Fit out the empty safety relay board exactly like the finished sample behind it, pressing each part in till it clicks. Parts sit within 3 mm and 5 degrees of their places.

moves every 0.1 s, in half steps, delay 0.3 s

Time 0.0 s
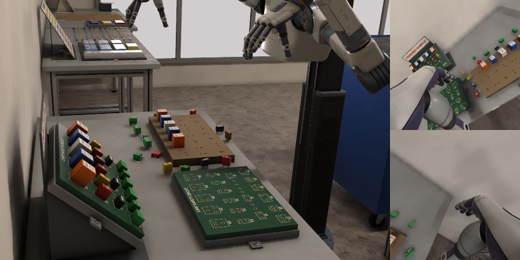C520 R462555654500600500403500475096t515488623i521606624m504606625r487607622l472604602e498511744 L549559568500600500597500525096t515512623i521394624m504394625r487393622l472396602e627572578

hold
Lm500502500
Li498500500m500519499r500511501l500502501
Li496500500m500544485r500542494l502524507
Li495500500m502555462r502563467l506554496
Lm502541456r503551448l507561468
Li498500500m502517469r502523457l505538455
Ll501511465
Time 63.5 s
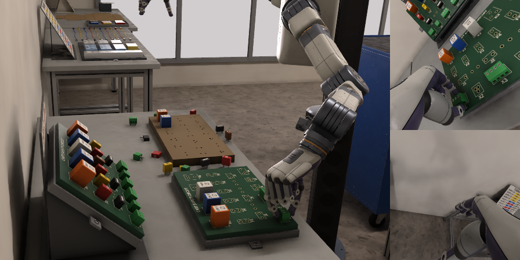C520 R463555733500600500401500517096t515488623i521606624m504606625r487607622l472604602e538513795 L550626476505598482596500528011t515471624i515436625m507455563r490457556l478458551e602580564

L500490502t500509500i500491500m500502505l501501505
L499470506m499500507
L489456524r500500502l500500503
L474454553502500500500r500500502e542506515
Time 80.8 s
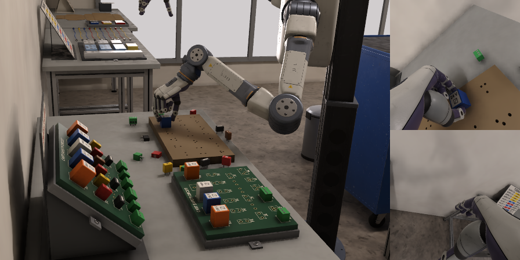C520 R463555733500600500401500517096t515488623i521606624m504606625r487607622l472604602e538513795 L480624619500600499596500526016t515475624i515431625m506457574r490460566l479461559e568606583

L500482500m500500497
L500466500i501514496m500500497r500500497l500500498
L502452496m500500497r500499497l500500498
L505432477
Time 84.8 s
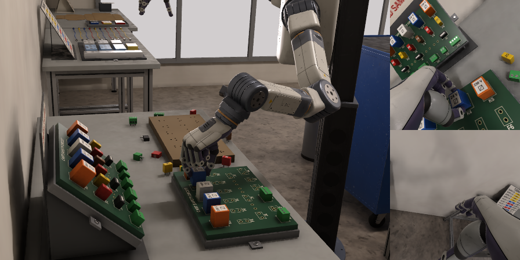C520 R463555733500600500401500517096t515488623i521606624m504606625r487607622l472604602e538513795 L505620510500600500596500526015t515474624i516432625m506455562r490457556l478458551e586592568

L500506500500498500500
hold
hold
L502514500t502483495i502515495
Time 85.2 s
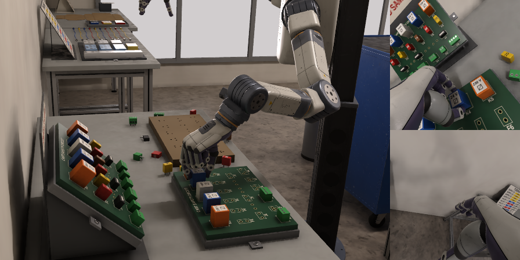C520 R463555733500600500401500517096t515488623i521606624m504606625r487607622l472604602e538513795 L505621510500600499596500526015t515474624i516433625m506455562r490457556l478458551e586592568

L502522500t502478493i503520493
L500530500i503521493
L500534500r500499500
hold
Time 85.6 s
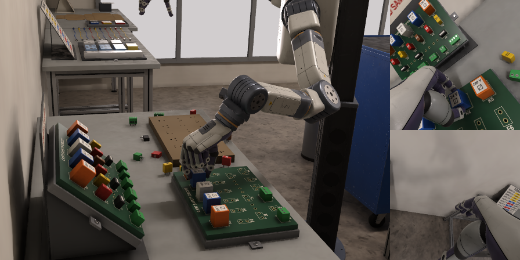C520 R463555733500600500401500517096t515488623i521606624m504606625r487607622l472604602e538513795 L505622510500600499596501527015t515474624i516432625m506455562r490457556l478458551e586592569

hold
L500524500
L500524500
hold
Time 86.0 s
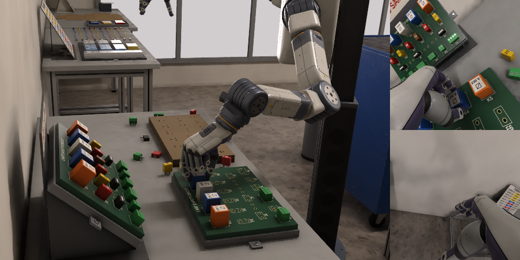C520 R463555733500600500401500517096t515488623i521606624m504606625r487607622l472604602e538513795 L505623510499600498596501527015t514473624i516433625m506455562r490457556l478458551e586593569

L500516500t503482495i502517495
L500502500t503484496i502515496
L500494500t503486497i502513497
Lt502487497i502512497
Lt501488498i501511498
L500496502t501489498i501510498
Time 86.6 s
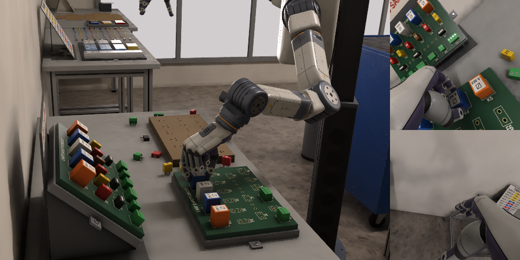C520 R463555733500600500401500517096t515488623i521606624m504606625r487607622l472604602e538513795 L505623510500600499596501527015t514474624i515432625m506455562r490457556l478458551e586593569

hold
Lt501492498i501508498
Lt500497499i500503499
L500496500t500501500i500499500
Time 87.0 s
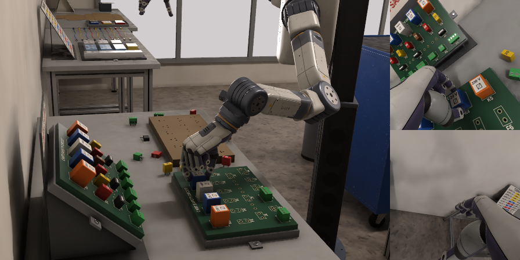C520 R463555733500600500401500517096t515488623i521606624m504606625r487607622l472604602e538513795 L505623510500600499596500527016t515474624i515432625m506455562r490457556l478458551e586593569

L500476500t500503500i500497500
L498456502500498500500t500504500i500496500
L492450515500478500500
L483464528500454500500m500501503r500501502l500501501
L477478539500434500500m500501506r500502505l501502505
L471488544500426500500t501501500r500501504l500501503
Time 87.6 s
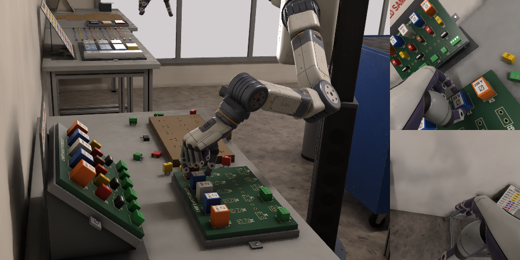C520 R463555733500600500401500517096t515488623i521606624m504606625r487607622l472604602e538513795 L505619510500600499596501528020t514477624i515429625m506455562r490457556l478458551e586592568

L469494546502422500500m500500506r500503504l501501505
L469498546502420500500m500500506r500502504l501501504
L471500546500422500500
L471500546500422500500l500501502
